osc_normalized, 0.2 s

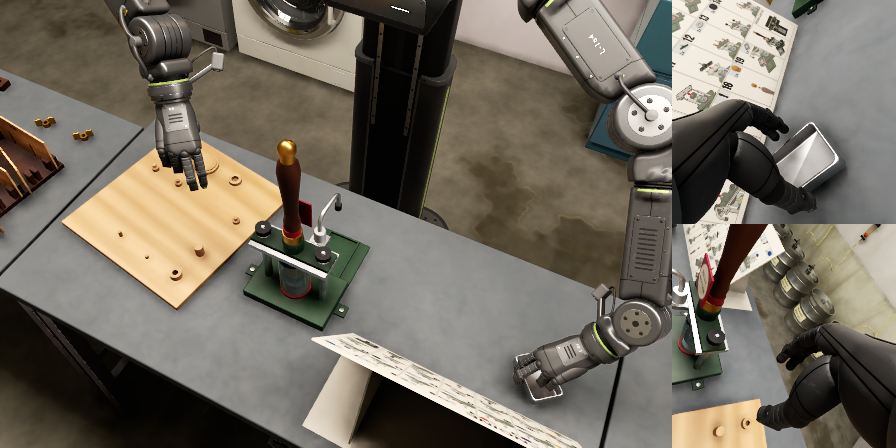R 497 -127 272, 0 0 -100, 77 64 0, 49, tips 13 8 105, 20 70 106, 6 70 105, -9 33 56, -18 33 50. L 452 493 33, 0 -1 -100, -62 78 -1, 68, tips 12 1 105, 20 -79 106, 5 -79 105, -8 -34 56, -18 -33 50. Base. Camera 964 340 985, -53 -25 -81, -45 89 2

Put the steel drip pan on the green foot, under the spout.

[0.000, 0.000, 0.000, 0.000, 0.000, 0.000, -0.23, 0.000, 0.000, 0.000, 0.000, 0.000, 0.000, 0.000, 0.000, 0.000, 0.000, 0.000, 0.000, 0.000, 0.000, 0.000, 0.001, 0.001, -0.047, 0.003, 0.003, 0.002, -0.68, 0.000, 0.000, 0.000, 0.000, 0.000, 0.000, 0.000, 0.000, 0.000, 0.000, 0.000, 0.000, 0.000, 0.000, 0.000, 0.000, 0.000, 0.000]
